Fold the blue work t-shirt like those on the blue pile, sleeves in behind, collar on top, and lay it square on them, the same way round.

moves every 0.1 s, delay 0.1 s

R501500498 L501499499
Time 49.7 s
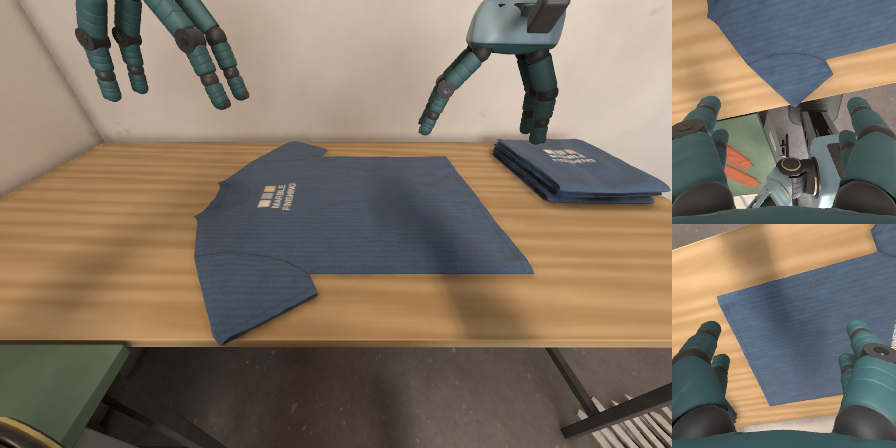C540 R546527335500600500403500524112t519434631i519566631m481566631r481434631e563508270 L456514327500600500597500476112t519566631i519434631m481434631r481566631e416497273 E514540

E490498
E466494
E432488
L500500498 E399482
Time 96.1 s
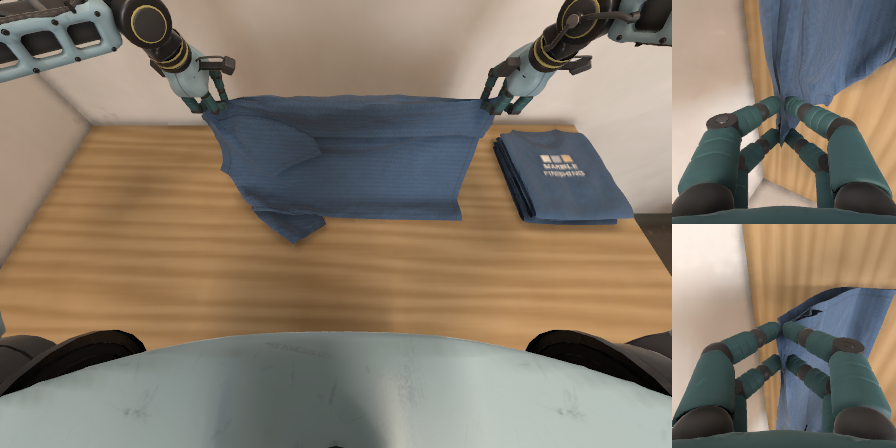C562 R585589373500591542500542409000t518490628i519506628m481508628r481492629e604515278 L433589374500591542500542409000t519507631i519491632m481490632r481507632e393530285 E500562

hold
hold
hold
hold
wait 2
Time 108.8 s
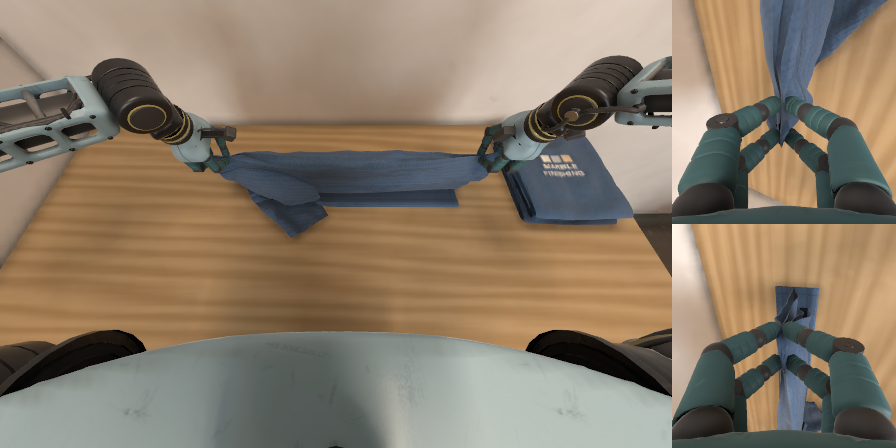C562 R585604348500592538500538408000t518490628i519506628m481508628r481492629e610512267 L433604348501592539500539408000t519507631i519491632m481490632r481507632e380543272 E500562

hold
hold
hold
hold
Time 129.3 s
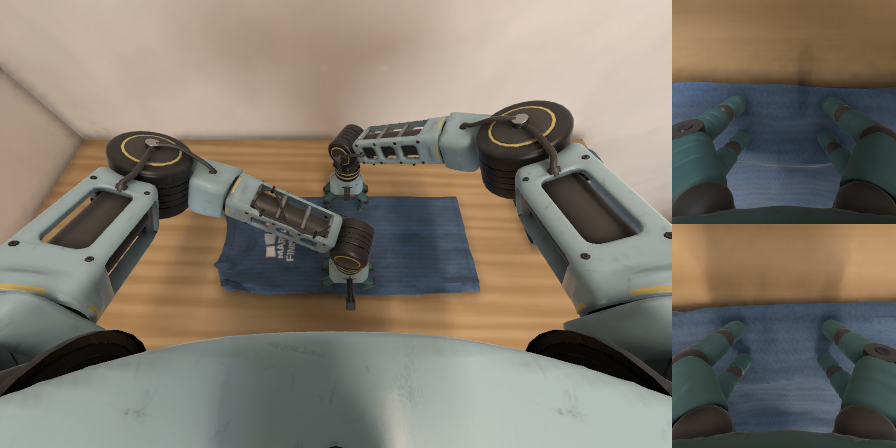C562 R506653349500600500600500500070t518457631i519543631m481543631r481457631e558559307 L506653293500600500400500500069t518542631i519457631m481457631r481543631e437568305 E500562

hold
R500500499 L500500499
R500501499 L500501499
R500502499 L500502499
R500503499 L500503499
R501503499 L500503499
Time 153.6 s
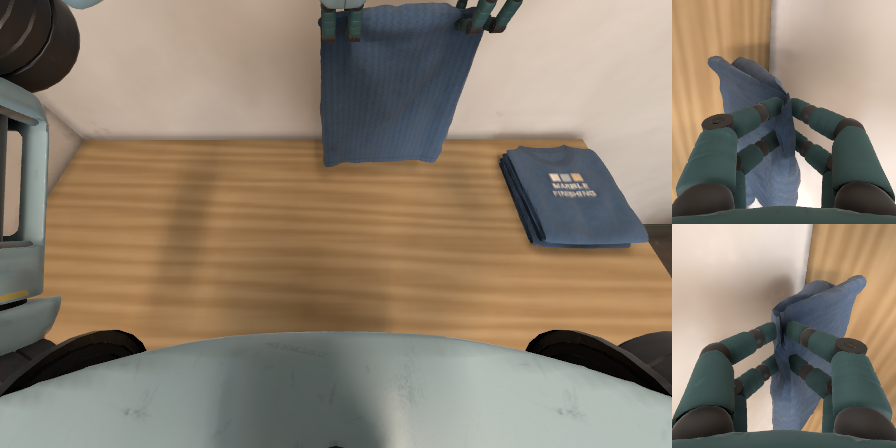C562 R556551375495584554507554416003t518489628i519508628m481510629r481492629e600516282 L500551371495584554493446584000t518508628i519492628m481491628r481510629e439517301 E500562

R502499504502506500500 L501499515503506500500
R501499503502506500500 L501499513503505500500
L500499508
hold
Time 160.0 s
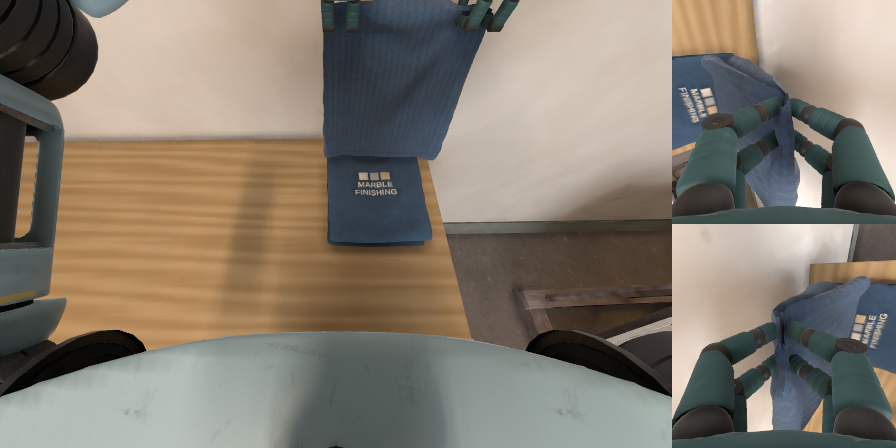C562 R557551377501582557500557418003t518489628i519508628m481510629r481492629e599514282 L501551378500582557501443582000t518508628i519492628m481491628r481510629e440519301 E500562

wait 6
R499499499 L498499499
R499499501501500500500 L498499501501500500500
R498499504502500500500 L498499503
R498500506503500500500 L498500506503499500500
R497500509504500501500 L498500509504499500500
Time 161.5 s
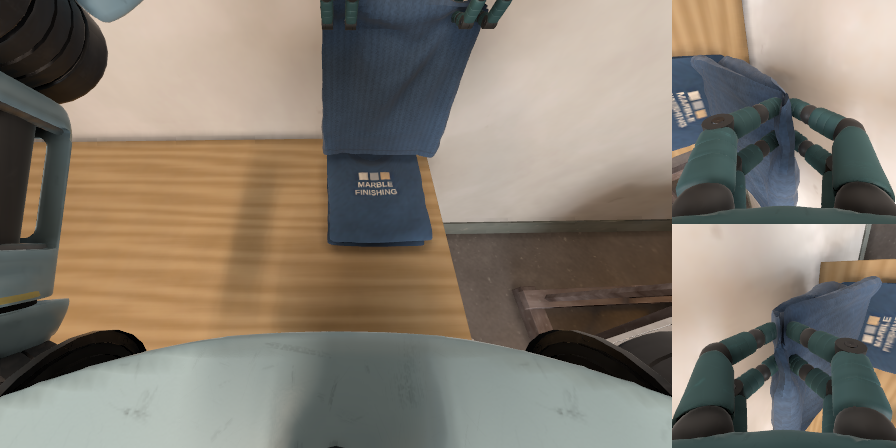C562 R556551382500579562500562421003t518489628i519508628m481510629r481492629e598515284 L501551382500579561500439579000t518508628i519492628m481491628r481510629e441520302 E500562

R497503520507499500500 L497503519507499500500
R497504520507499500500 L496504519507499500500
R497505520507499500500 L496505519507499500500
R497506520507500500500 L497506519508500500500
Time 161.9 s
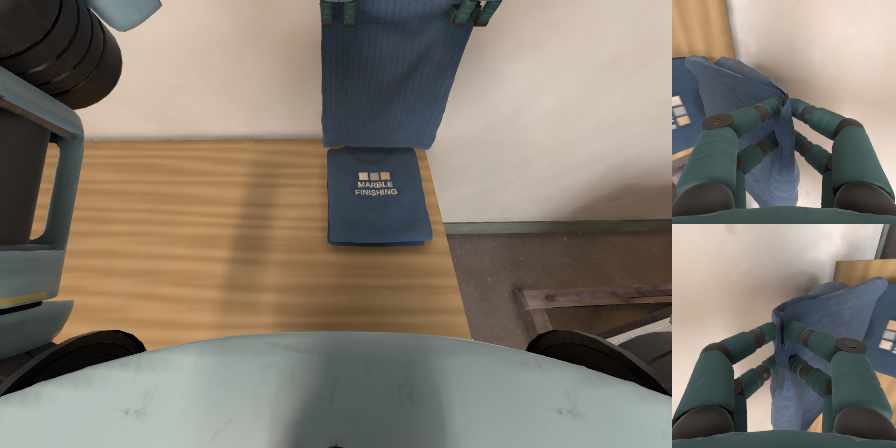C562 R556553389500575567500567425003t518489628i519508628m481510629r481492629e596517286 L500553389499575566500434575000t518508628i519492628m481491628r481510629e442522303 E500562

R498507519507500500500 L498507518507500500500
R498509518507500500500 L498509518507500500500
R499510517507500500500 L498511517506500500500
R499512516506500500500 L498512515506500500500
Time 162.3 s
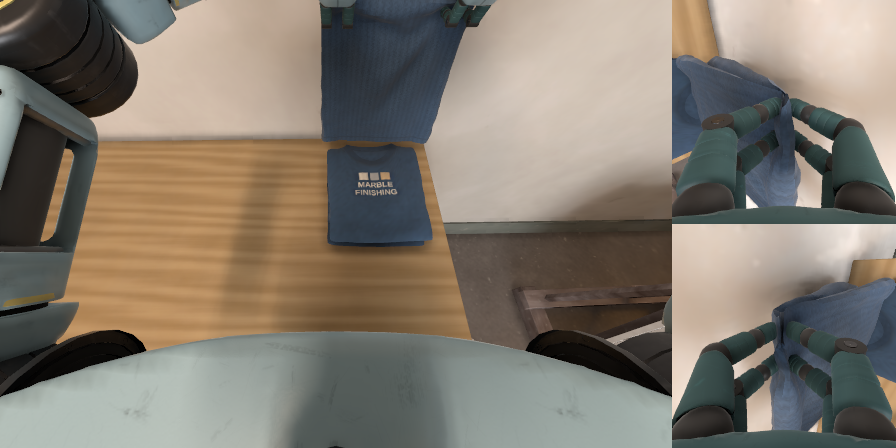C562 R555555395499570571501571430003t518489628i519508628m481509629r481491629e594518289 L500555395499570571500429570000t518508628i519492628m481491628r481510629e444525304 E500562

R499512514505500500500 L499513514
R498513512504500501500 L499513511504500499500
R498512510504500501500 L499513510504500500500
R498511507r500538469 L499511507
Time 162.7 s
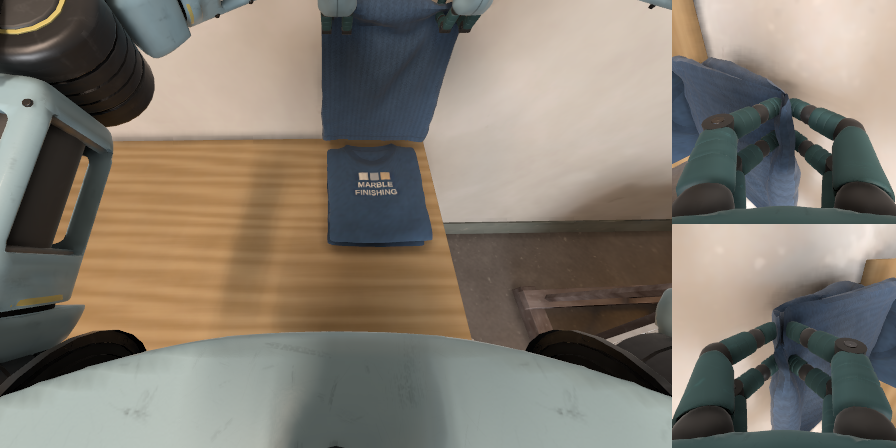C562 R555559400499567575501575433003t518489628i519508628m481509629r481491629e593521291 L500559400499567575499425567000t518508628i519492628m481491628r481510629e445528304 E500562

R499509505503500500500 L498510506503500500500
R499506504 L498506504
R499504502 L498504502
hold
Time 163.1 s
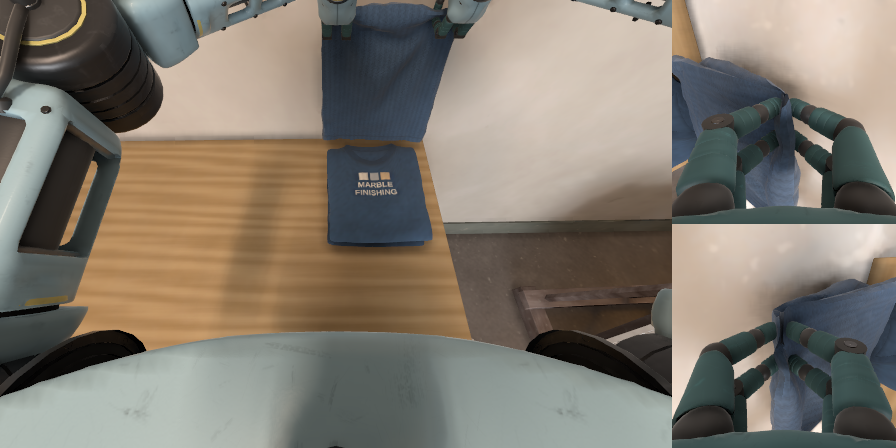C562 R555562402499565576500576435003t518489628i519508628m481509629r481491629e592523292 L500562402499565576499424565000t518508628i519492628m481491628r481510629e446530305 E500562

R499501499
L499500498
hold
hold
hold
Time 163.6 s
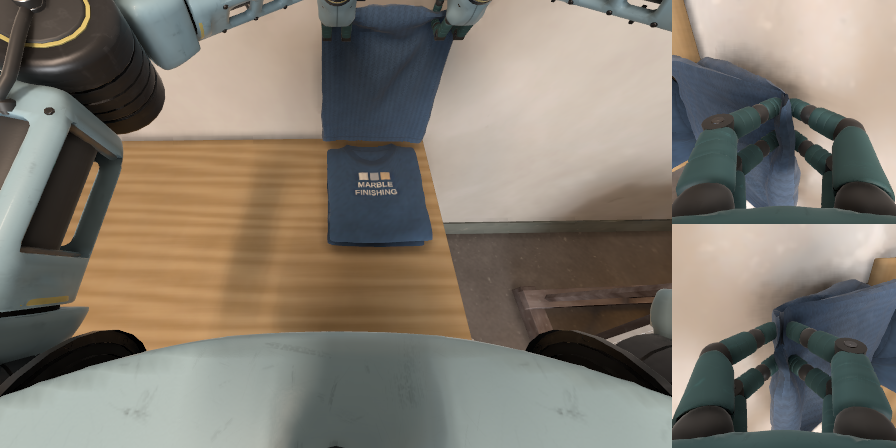C562 R555563403499564576501576436003t518489628i519508628m481509629r481491629e592523293 L500563402499564577499423564000t518508628i519492628m481491628r481510629e446530305 E500562

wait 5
R499502498 L498503498
R499506498501501500500 L498507497500501500500
R499510497 L498512496e498502501
R498512496 L498513496
R498512494e499501501 L498513495
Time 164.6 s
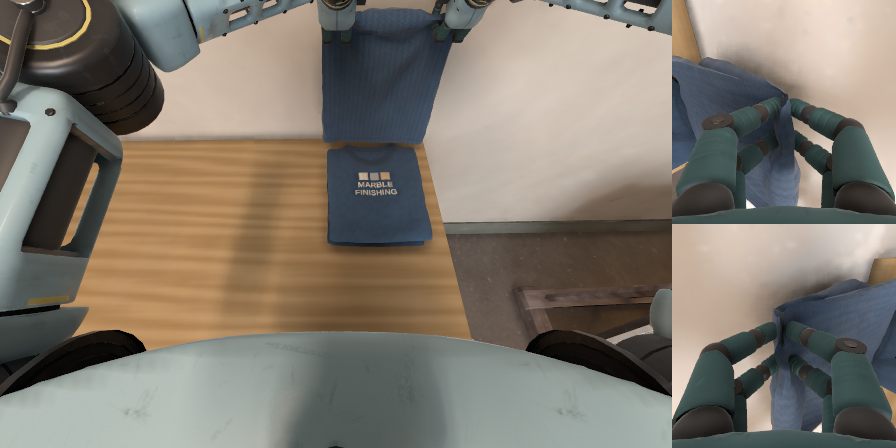C562 R555564403499564577500577436003t518489628i519508628m481509629r481491629e592523293 L500564402499564576500424564000t518508628i519492628m481491628r481510629e445531305 E500562

R498512492500500500500 L498512492
R499510489 L498511488
R499508485499500500500 L498509484
R499508480498500500500 L498507480499500499500
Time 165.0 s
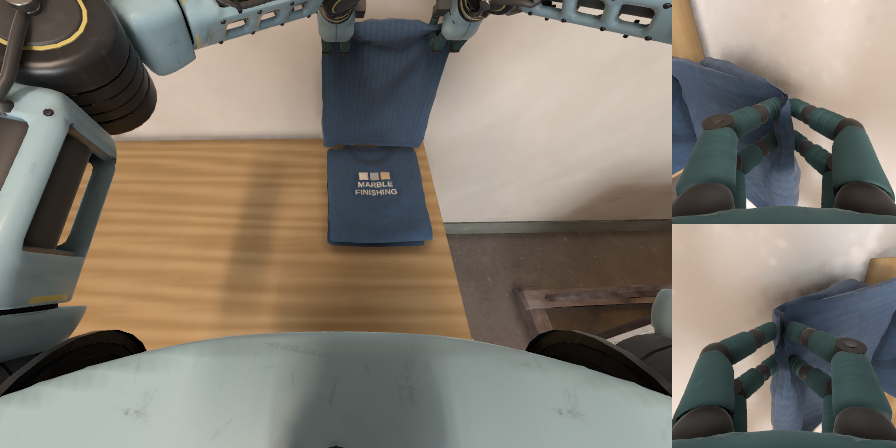C562 R555568401500564577500577436003t518489628i519508628m481509629r481491629e593523292 L499568401499564577500423564000t518508628i519492628m481491628r481510629e443531305 E500562

R499507476 L499507476498500500500
R499507475498500500500 L498507475497500500500
R498507474498500500500 L499508474497500500500
R499509476497500500500 L498509475497500500500
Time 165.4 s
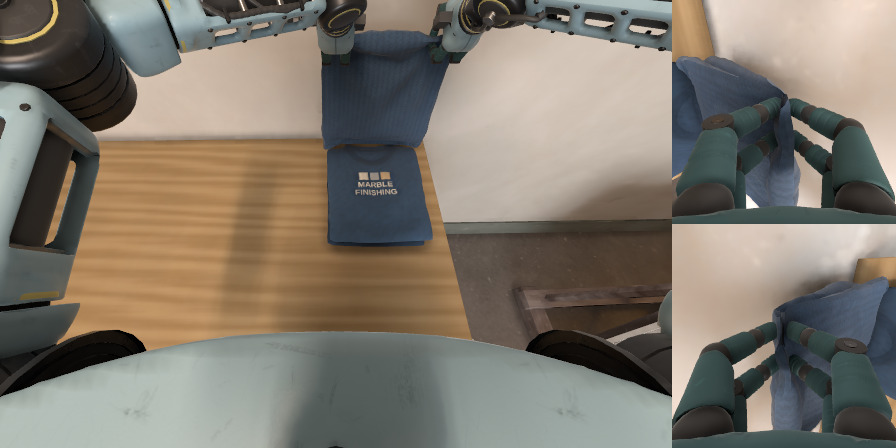C562 R555571395500565576501576435003t518489628i519508628m481509629r481491629e597523289 L499571395500565576500424565000t518508628i519492628m481491628r481510629e439530305 E500562

R498510477497500500500 L499510476497500500500
R499511479497500500500 L498511478497500500500
R499512479497500500500 L499512479497500500500
R499513480e510509496 L499512481497500500500e495499500
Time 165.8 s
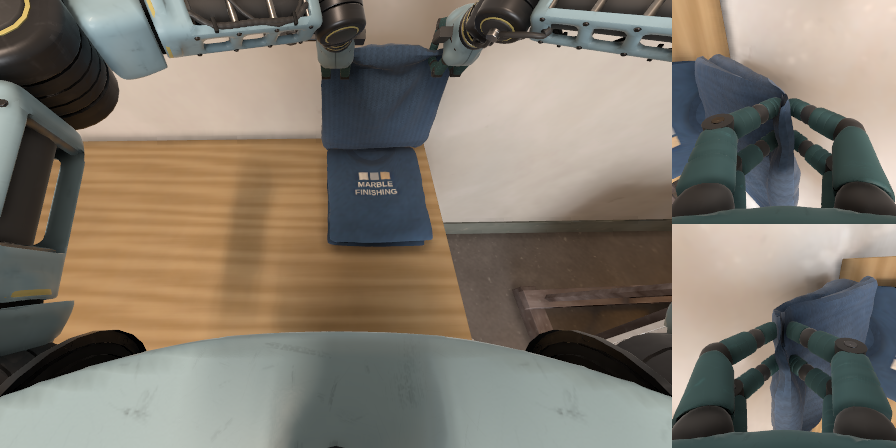C562 R555574389500567574501574433003t518489628i519508628m481509629r481491629e600523287 L499574388500567574500426567000t518508628i519492628m481491628r481510629e435529305 E500562

R499513481497500500500e509510497 L499513482e496499500
R500512482 L499512483497500500500
R500512484498500500500 L499513483
R500512485498500500500 L499512485497500500500
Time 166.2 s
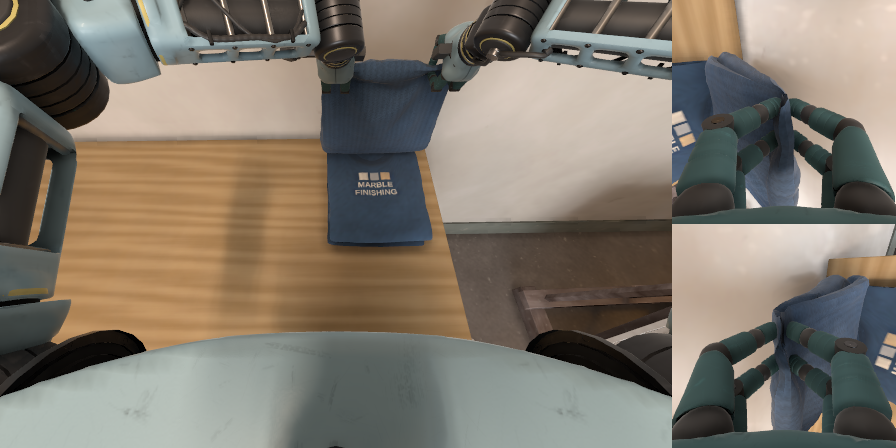C562 R555578383500569572501572431003t518489628i519508628m481509629r481491629e603525285 L499578383500569572500428569000t518508628i519492628m481491628r481510629e433529305 E500562

R499511487498500500500 L499511486
R499509488498500500500 L499510488498500500500
R499508490 L499509490
R499506493 L499506493499500500500
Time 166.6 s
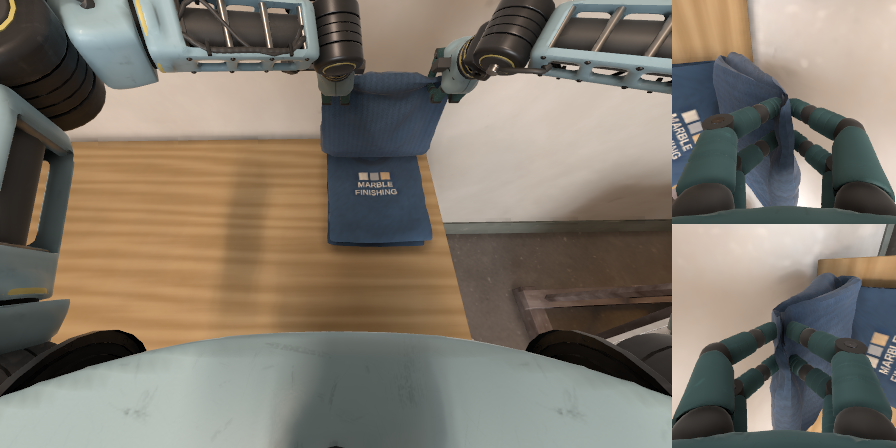C562 R555582379500571571501571429003t518489628i519508628m481509629r481491629e605527284 L499582379500571570500430571000t518508628i519492628m481491628r481510629e432529305 E500562

R499503495499500500500
hold
hold
hold
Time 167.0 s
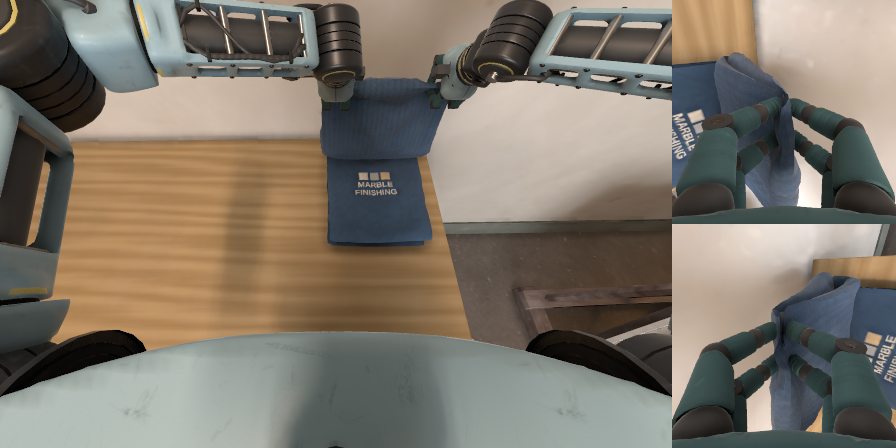C562 R555584378500572570501570428003t518489628i519508628m481509629r481491629e605527284 L499584377500572570500430572000t518508628i519492628m481491628r481510629e432530305 E500562

hold
hold
R499499499
hold
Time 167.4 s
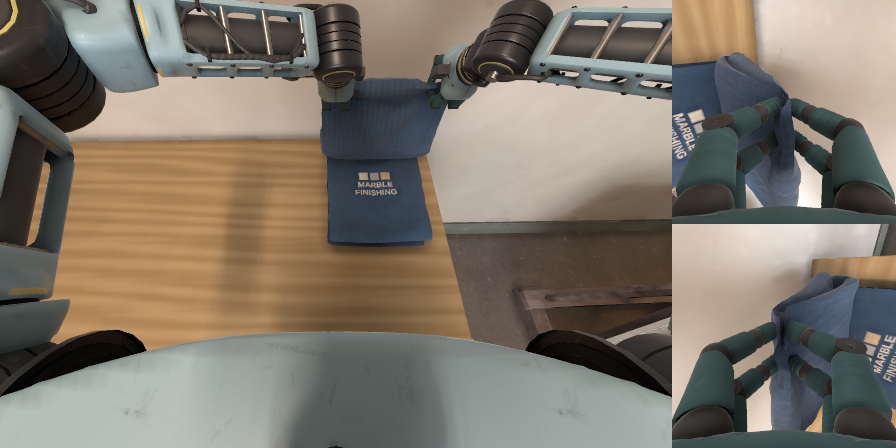C562 R555584378500572569501569428003t518489628i519508628m481509629r481491629e606527284 L499584377500572570500430572000t518508628i519492628m481491628r481510629e432530305 E500562

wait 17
R499501496 L499502495499500500500
R499504492500501501500 L499504492
R499507489499501501500 L499507489498500499500
R499509487 L499508487
R499510486498500500500 L499510485498500500500
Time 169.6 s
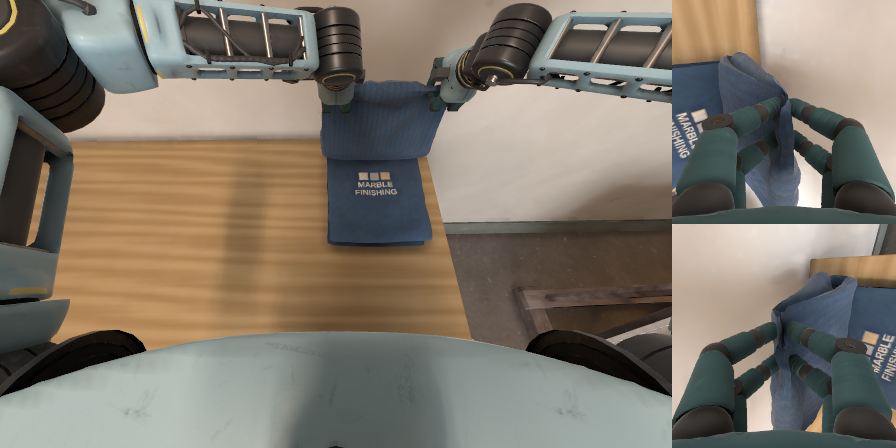C562 R555585376499572569500569428003t518489628i519508628m481509629r481491629e606528283 L499585376500572569500431572000t518508628i519492628m481491628r481510629e431530305 E500562

R499511484498500500500 L499511484498500500500
R499512483497500500500 L499513483497499500500
R499513482 L499514482
R499514481497500500500 L499515481497500500500
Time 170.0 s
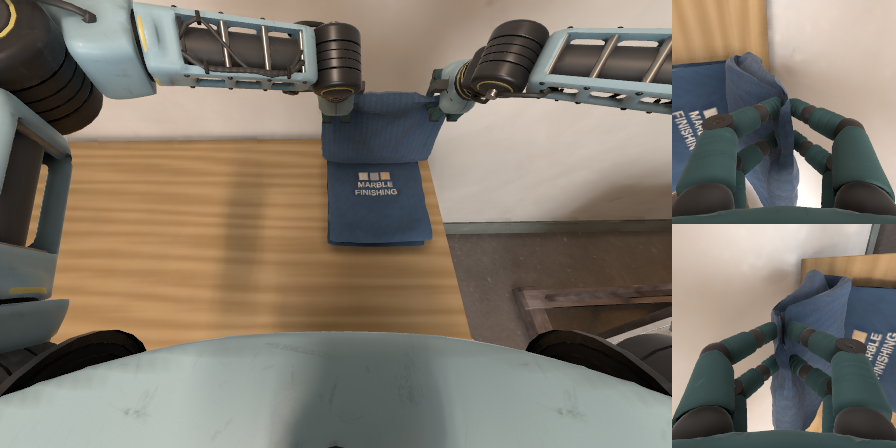C562 R555588372499573568500568427003t518489628i519508628m481509629r481491629e608529282 L499588372500574568499432574000t518508628i519492628m481491628r481510629e430531305 E500562

R499515480497500500500e507511496 L499515479497500500500
R499516479497500500500 L499516479497500500500
R500517478497500500500 L500516478497500500500
R499517478497500500500 L500517478497500500500
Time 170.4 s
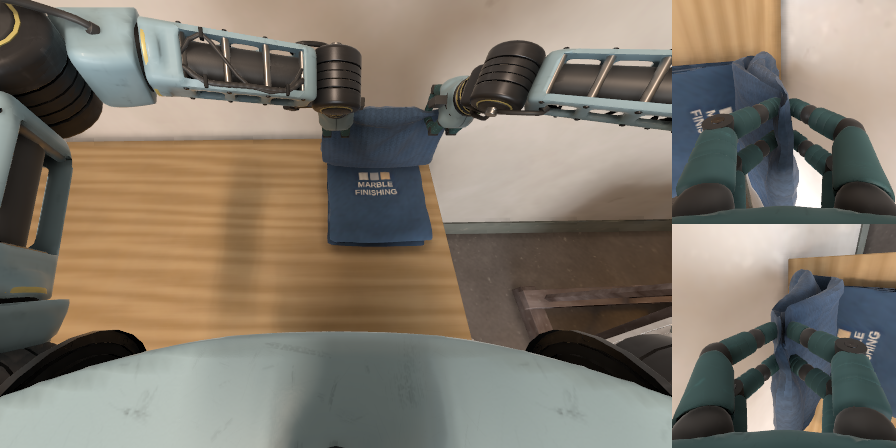C562 R555593367499575566500566425003t518489628i519508628m481509629r481491629e610531280 L499593366500576565499435576000t518508628i519492628m481491628r481509629e429532305 E500562

R499518478497500500500 L500517477496500500500e500503501
R499518478497500500500 L499518477496500500500e500503501
R499518477496500500500 L499518477496500500500
R500518477 L499519477
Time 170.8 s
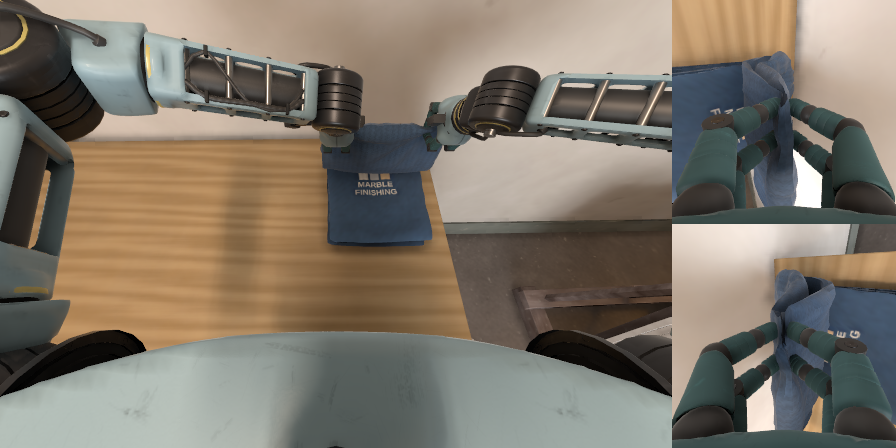C562 R555598360499577563500563423003t518489628i519508628m481509629r481491629e612534279 L499598360500578563499437578000t518508628i519492628m481491629r481509629e429533306 E500562

R499518478496501500500 L499518478497500500500
R499518479 L499518479497500500500
R499517479497500500500e505514496 L499517479497500500500
R499516480497500500500 L499516480497500500500
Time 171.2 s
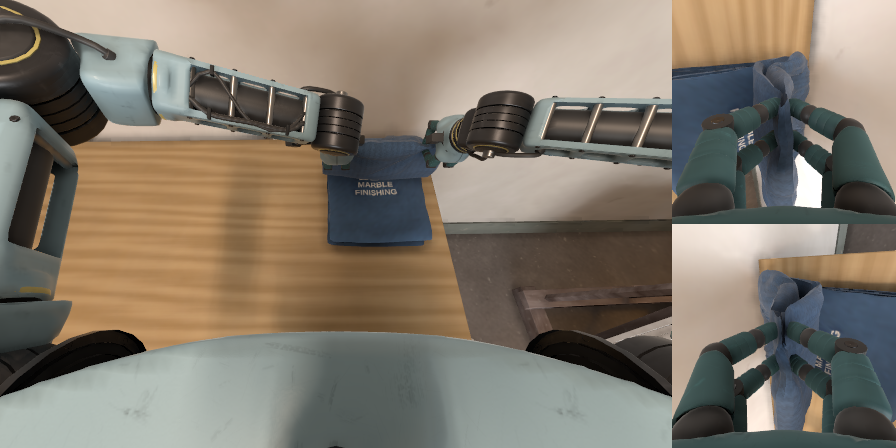C562 R555604354500579561500561421003t518489628i519508628m481509629r481492629e613536278 L500604353500580560499440580000t518508628i519492628m481491629r481509629e429535306 E500562

R500515481497500500500 L499516480497500500500
R500515482497500500500 L500515482497500500500
R499514483 L500514483
R499513484498500500500 L499513484498500500500
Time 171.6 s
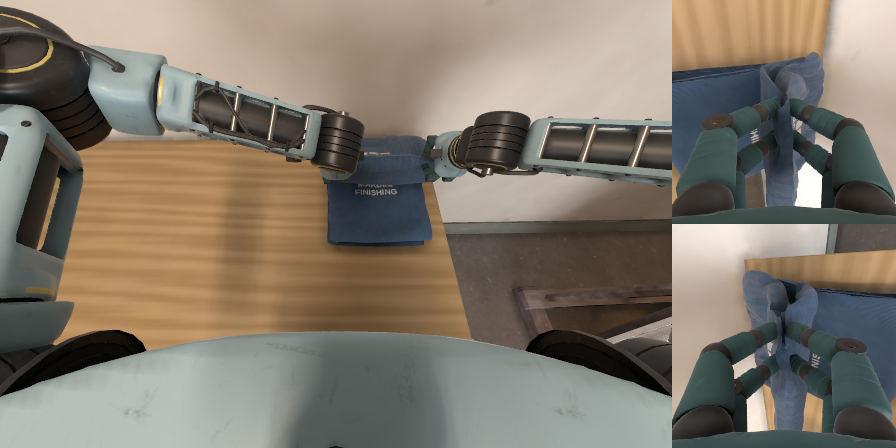C562 R555609349500581558500558419003t518489628i519508628m481510629r481492629e615540276 L499609348499581558499442581000t518508628i519492628m481491629r481509629e429537306 E500562

R499512485498500500500 L499512485498500500500
R499511486 L499511486
R499509488498500500500 L499509488498500500500
R499506492 L499506492
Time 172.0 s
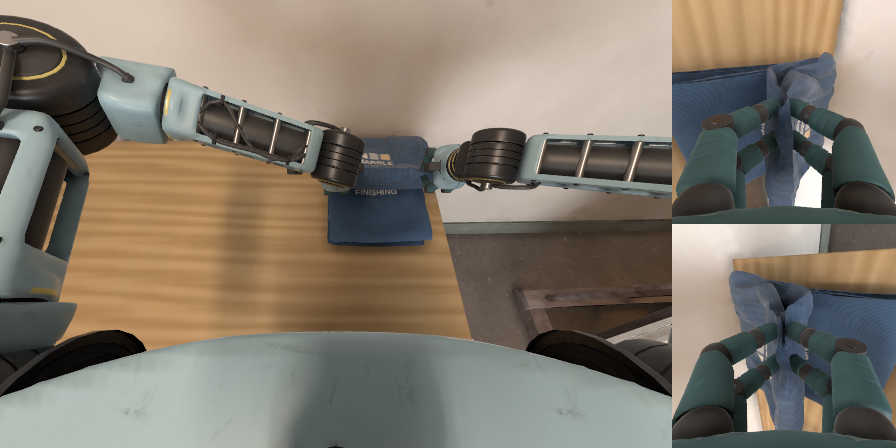C562 R555613344499582557501557418003t518489628i519508628m481510629r481492629e616542275 L500613343499583556499444583000t518508628i519492628m481491629r481509629e429539307 E500562

hold
R499501497
Rr500537470
hold
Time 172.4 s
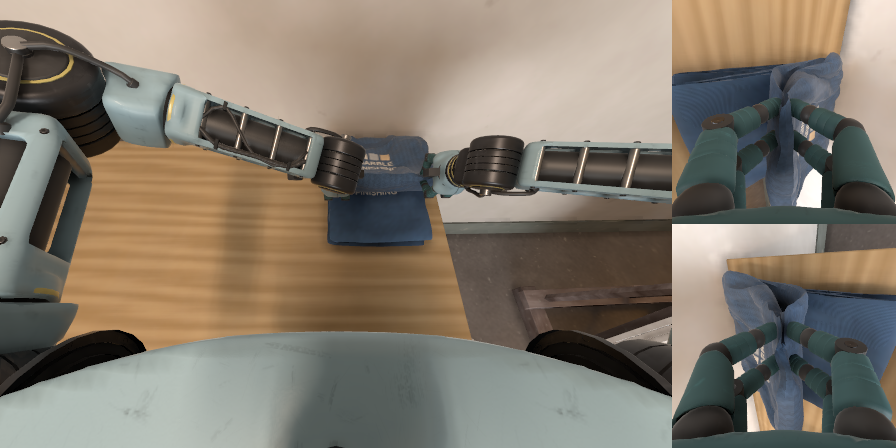C562 R555615342499583556501556417003t518489628i519508628m481510629r481492629e616542275 L500615341499583555499445583000t518508628i519492628m481491629r481509629e430540307 E500562

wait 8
R499501497 L499502497
R500503495 L498504495
R500506492499500500500 L498507492
R500508490 L499508490
R500510488e501509498 L499510488499500499500
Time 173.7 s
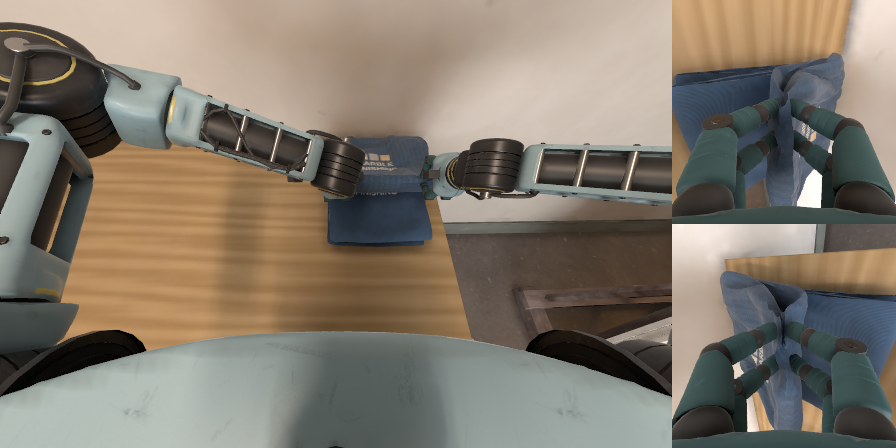C562 R555616341499583556501556417003t518489628i519508628m481510629r481492629e617543274 L499616341499583555499445583000t518508628i519492628m481491629r481509629e430540307 E500562

R500511487499500500500e502510497 L500512487
R500513486e502510497 L499513486
R499514485499500500500e503508497 L500514485498501500500
R499515484498500500500e502507498 L499515484
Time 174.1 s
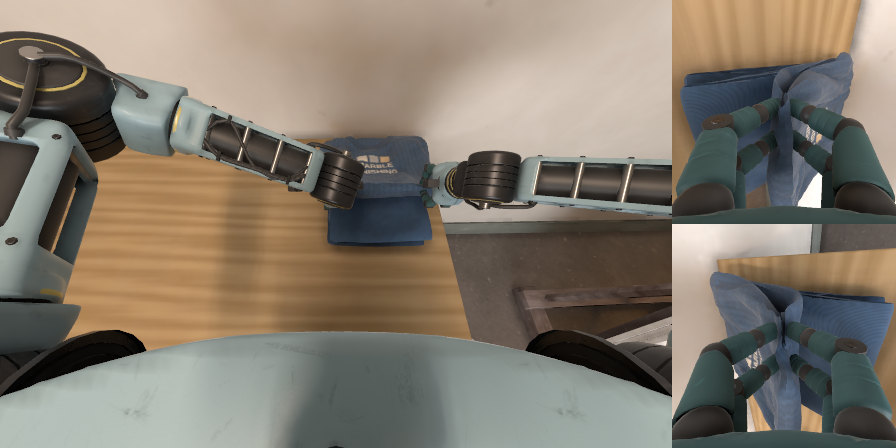C562 R555619338499584555501555416003t518489628i519508628m481510629r481492629e617545273 L500620337500584555499445584000t518508628i519492628m481491629r481509629e430542307 E500562

R499516483 L499517484
R499517483 L499517483499500500500
R499518482 L500517483499500500500
R499517483499501500500e502513496 L500518482498500500500
